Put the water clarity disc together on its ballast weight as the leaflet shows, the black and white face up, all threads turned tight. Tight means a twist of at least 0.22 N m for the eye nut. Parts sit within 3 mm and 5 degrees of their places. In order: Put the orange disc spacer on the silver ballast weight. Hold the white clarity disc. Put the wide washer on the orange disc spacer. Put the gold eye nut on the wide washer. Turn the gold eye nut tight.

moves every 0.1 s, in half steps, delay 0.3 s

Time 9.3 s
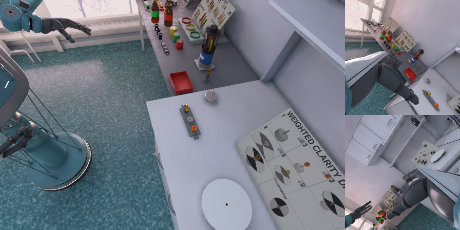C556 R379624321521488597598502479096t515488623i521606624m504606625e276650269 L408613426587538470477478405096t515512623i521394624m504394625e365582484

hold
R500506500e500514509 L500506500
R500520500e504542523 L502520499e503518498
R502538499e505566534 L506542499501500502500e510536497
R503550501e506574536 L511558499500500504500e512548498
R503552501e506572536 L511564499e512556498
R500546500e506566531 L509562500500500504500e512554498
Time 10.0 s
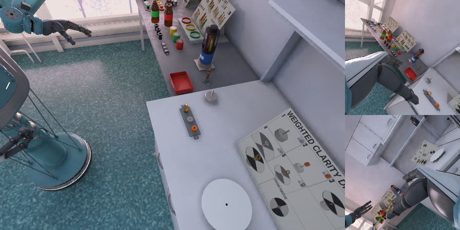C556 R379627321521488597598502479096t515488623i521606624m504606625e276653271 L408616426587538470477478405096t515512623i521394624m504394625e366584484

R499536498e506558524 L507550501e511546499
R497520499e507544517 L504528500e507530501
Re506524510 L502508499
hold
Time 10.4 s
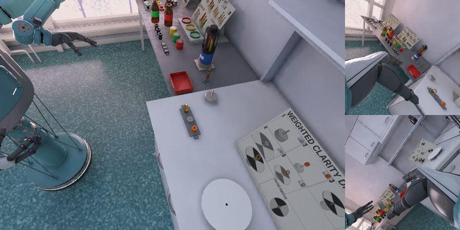C556 R379638321521488597598503479096t515488623i521606624m504606625e277668279 L411630426586541470478478405096t515512623i521394624m504394625e369595484

hold
hold
hold
hold
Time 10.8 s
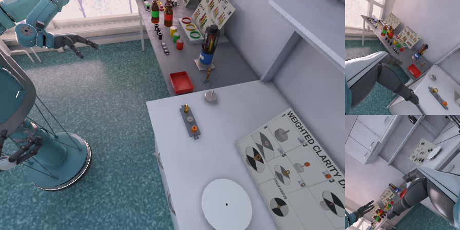C556 R379639321521488597598502479096t515488623i521606624m504606625e278674281 L411631426586541470478478405096t515512623i521394624m504394625e369599484

R500500500 B505500500
B512499500
B520499501
B528499501
B536498501
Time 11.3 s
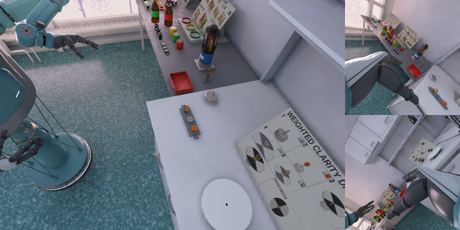C556 R380639321521488597598502479096t515488623i521606624m504606625e279674281 L412631426586541470478478405096t515512623i521394624m504394625e370599484

B543497502
B549497502
B554497502
B559497502
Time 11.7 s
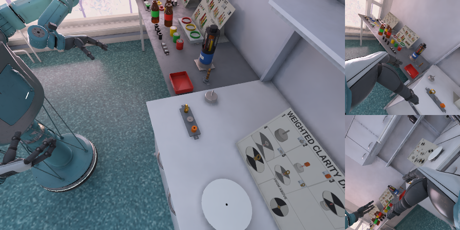C556 R393639320521488597598502479096t515488623i521606624m504606625e290674279 L425632424586541471478478405096t515512623i521394624m504394625e381599482

B563497502
B566497502
B568496503
B570496503
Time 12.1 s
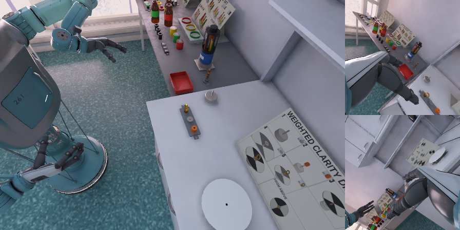C556 R418639316520488597598502480096t515488623i521606624m504606625e314674276 L449632421586541471479478405096t515512623i521394624m504394625e404599479

B570496502
B570497502
B568497503
B566497503
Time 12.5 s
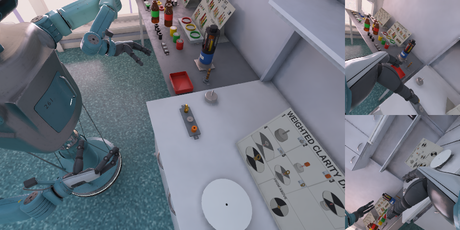C556 R449639313519488597598502481096t515488623i521606624m504606625e345674271 L479632418587541472480478405096t515512623i521394624m504394625e433599475

B562496502
B558496502
B553497502
B548498502
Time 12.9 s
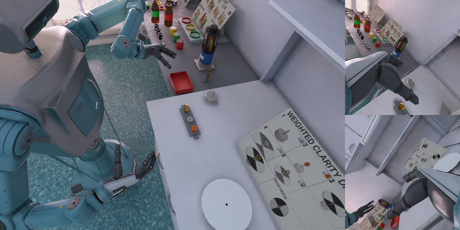C556 R479639310519488598598502482096t515488623i521606624m504606625e375674267 L508632415587542473480478404096t515512623i521394624m504394625e462599472

B541498501
B534498501
B527498501
B519499501
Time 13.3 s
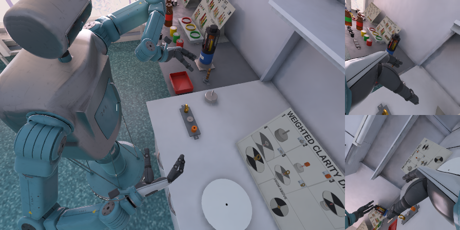C556 R502639307518488598598503482096t515488623i521606624m504606625e400674264 L530632413587542473481478404096t515512623i521394624m504394625e485599469

B511500500
hold
hold
hold
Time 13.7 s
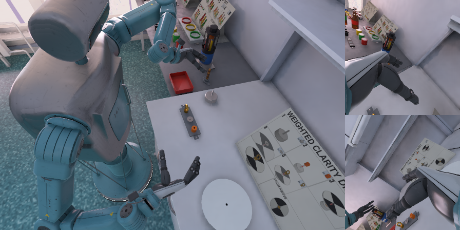C556 R512639306518488598598503482096t515488623i521606624m504606625e412674262 L541632411587542473481478404096t515512623i521394624m504394625e497599468

hold
hold
R502500499505500504500t500504501i500497501m500496500e500500500 L497504495492502507500e495490503
R502500499511498508500t500509501i500491501m500491500e501500502 L494508490484502516500t500498501i500502501m500503500e489478509
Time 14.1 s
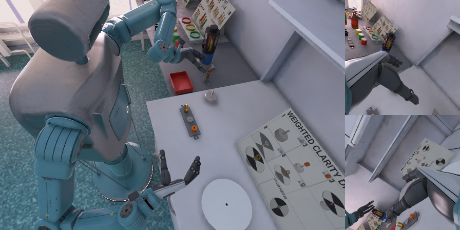C556 R512639306518488598598502482096t515488623i521606624m504606625e413674263 L541632411587541473481478404096t515512623i521394624m504394625e498599468

R504502500518496513500t500511501i500489501m500488500 L490518483471504530500t500492501i500508501m500508500e477470520
R508504498527496519500t500513500i500488500m500488500 L486526476458508544500t500489501i500511501m500512500e468488529
R510504497538494527500t500512500i500489500m500488500 L481534467448510554500t500488500i500512500m500512500e465512545
R511504499546494534500t500512500i500489500m500488500e500500504 L480536463440510561500t500488500i500511500m500512500e467534544
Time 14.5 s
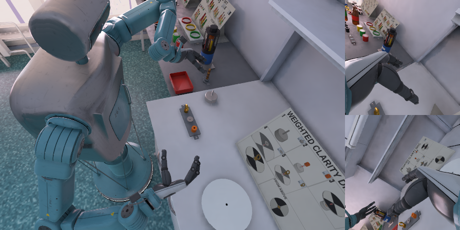C556 R513639306517483597598507484090t515495624i521598626m504600625e413674263 L540633410583546469482469407096t515511624i521396625m504396625e497597469

R511504499551492538500t500513500i500489500m500488500 L479534462438506565500t500488500i500511500m500512500
R512506498554492539500t500512500i500489500m500488500 L477530463439500566500t500486500i500512500m500512500
R511506496554492539500t500510500i500489500m500489500 L477522463440492568500t500488500i500511500m500512500
R510508497552492540500t500503500i500497500m500498500 L475518464442486569500t500496500i500502500m500501500
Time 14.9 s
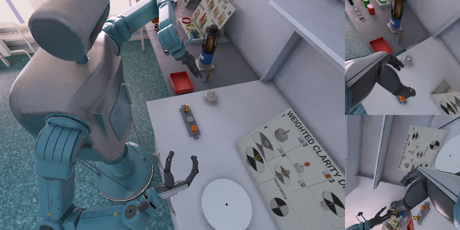C556 R515639305519460590595531493060t515510624i521584626m504584625e413675264 L535641402560557444498431427069t515495624i521412626m504411625e490598476

R510508497552492540500t501516497i500489498m500494499 L473514465445482570500t501484498i500510499m500505499
R510510497552492540500t500502500i500498500m500498500 L473512465446480571500t500499500i500504500m500504500
R510510497553490541500t500508498i500492498m500495499 L477510467449478572500t500498500m500502500
R508510498553490541500t499495501i500503500m500500501 L481508470451474573500t501486497i500511498m500507499
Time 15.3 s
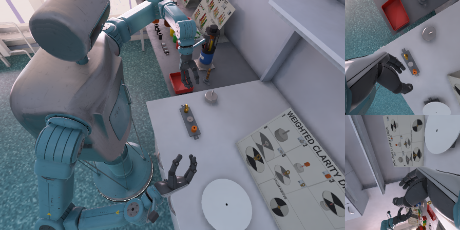C556 R518639304530435570582555516039t515520624i521574626m504574625e412675264 L529645393537552424541417463047t515483624i521422626m504421625e487605480

R508510498553492541500i500503501 L485504469454472574500t500501500i500499500m500501500e498536501
R507512496553492541500t500495501i500504501m500501500 L489500472460470575500
R508514493553492541500 L492498473462468576500
R506514494552492540500 L494496473462466576500i500498500
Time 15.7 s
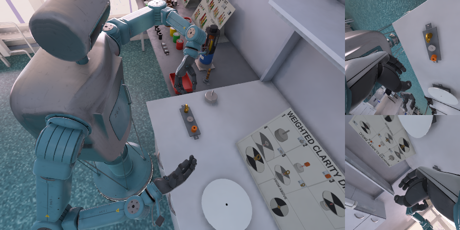C556 R520641302547424545562565545029t515526624i521569624m504571625e411673262 L524646386528539412582443501026t516472623i521432625m504428625e487614481

R506514494554494539500 L496498477464464575500
R506516494555494540500 L499500478467464576500
R505518493555494540500 L504502479467464576500
R505518493556494539500 L508504482469462575500
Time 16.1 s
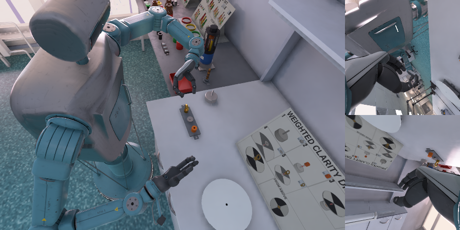C556 R523644300568429519540557572034t515522624i521571625m504571625e409671259 L523645380531531410595499532038t515479624i521426625m504426625e486621482

R507518492556496539500 L513506486471460576500
R506518490555496538500 L516508487472458577500
R505520488557498537500 L518510488472458577500
R503520489556500535500 L518512488475458574500
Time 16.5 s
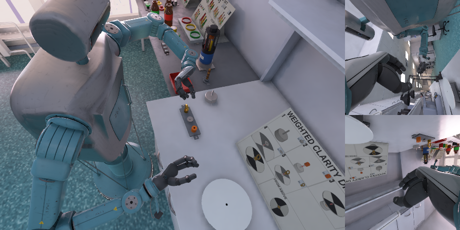C556 R525649297586449496523532592034t515522624i521571625m504571625e408668256 L525646376539530413567555549039t515480624i521426625m504426625e481630483

R503518489552500531500 L516514491480460566500
R503516489544502526500 L512518493484464557500
R503514489542502522500 L509520492485466552500
R503514489542502522500 L510522494486464549500
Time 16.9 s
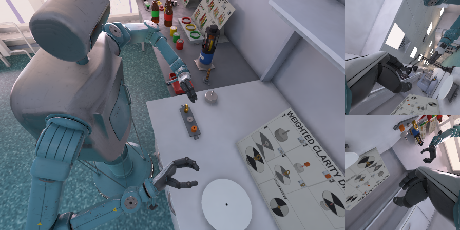C556 R526654295596478482518497598034t515522624i521571625m504571625e408667255 L529648374546539420511587548039t515480624i521426625m504426625e474641484

R502516487544504521500 L512524500487462551500e401646388
R501516486547504522500 L515528503489456554500e409626361
R502518483554506523500 L518534504489448563500e421606329
R503522480559508524500 L519540505491442569500e442578319
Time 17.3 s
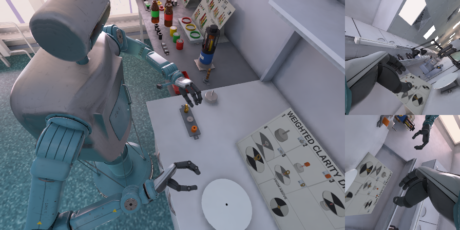C556 R527658292597501478522470593034t515522624i521571625m504571625e407667255 L531654372547549427465587536039t515480624i521426625m504426625e461664475

R503524477563510522500 L513544507493438570500e478544350
R503522477564510519500 L507546508499436567500e518518394
R502522476564512517500 L501548511507432565500e553504422
R501522477565512514500 L499552510510434563500e575492442
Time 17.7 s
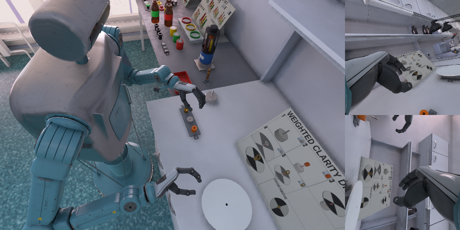C556 R527663288594527479533440573034t515522624i521571625m504571625e405669260 L534662373544567439421560509039t515480624i521426625m504426625e445685443

R500522475563514511500 L496554509512438558500e581484460
R500520475558514509500 L498556508511448549500e568482469
R500516479547512506500 L499556507508462535500e535490476
R500514484537508505500 L500552504505478522500
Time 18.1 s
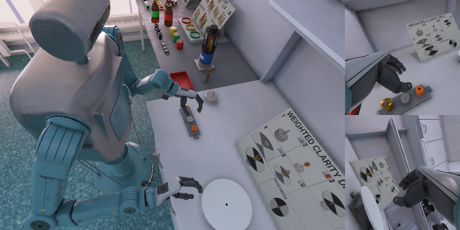C556 R527669284588545489546419535034t515522624i521571625m504571625e403674268 L533675376530586460407518469039t515480624i521426625m504426625e453687426

R500508488525506504500 L499540503
R499504494515504503500 L498524501502498503500
R499502498 L500510500
hold
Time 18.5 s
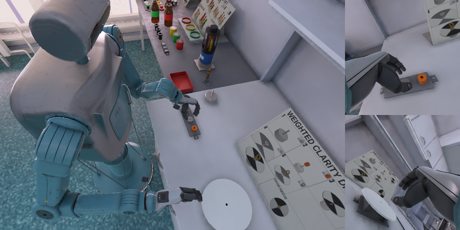C556 R527672280586552498552414504034t515522624i521571625m504571625e402678277 L532686378518594470415500448039t515480624i521426625m504426625e460685421

hold
L500500500
hold
L502504495
L503508489
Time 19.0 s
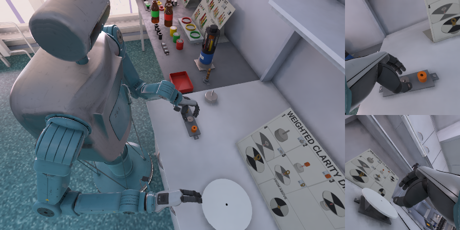C556 R527673280585552500552415499034t515522624i521571625m504571625e402679278 L532689378518594471415500448039t515480624i521426625m504426625e459686421

L508514477
L510520469499498498500
L514522467
L515524469502500499500
L517522472
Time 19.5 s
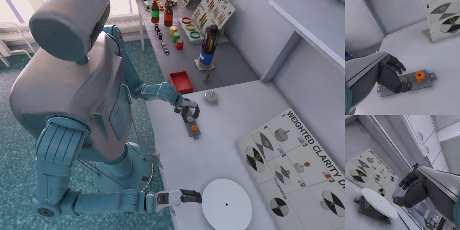C556 R527673280585552500552415499034t515522624i521571625m504571625e402679278 L533690375517594471415500448039t515480624i521426625m504426625e459685419

L515520478t500499500i500501500m500501500
L510514485t500495500i500504500m500505500e509498500
L506508490e513498507
L503504496i500505500m500505500e509498509
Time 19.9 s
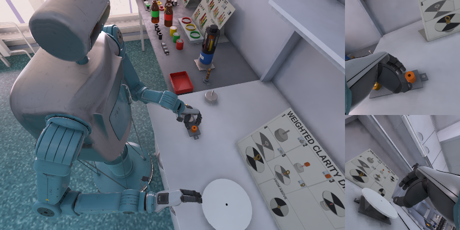C556 R527673280585552500552415499034t515522624i521571625m504571625e402679278 L536695369518594471415501447039t515480624i521426625m504426625e460685415

Lt500497500i500504500m500505500
Lt500497500i500504500m500505500
Lt500497500i500505500m500505500
Lt499496500m500505500
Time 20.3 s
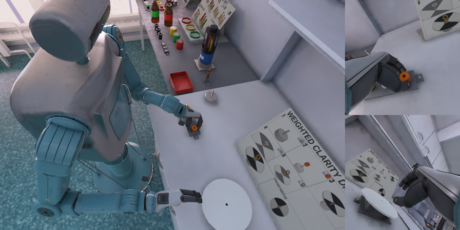C556 R527673280585552500552415499034t515522624i521571625m504571625e402679278 L537697366518594471415501447029t516475624i521431625m504431625e462684416

Lt499501500m500499500
Lt500496499m500500499
Lt501492498i500503499m500502499
L500496500t501490498i500504499m500503499
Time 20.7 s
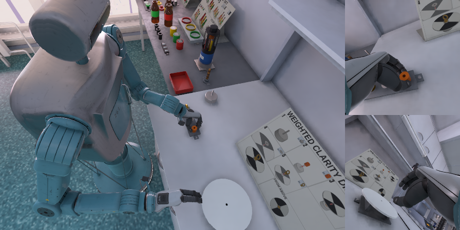C556 R527673280585552500552415499034t515522624i521571625m504571625e402679278 L537697366519594471415501447023t516474624i521435626m504436626e462684416

L500488500t500493499e513496507
L504474507m500503499e521494509
L508460518i499505498e523492508
L516448537t500493498e525490511
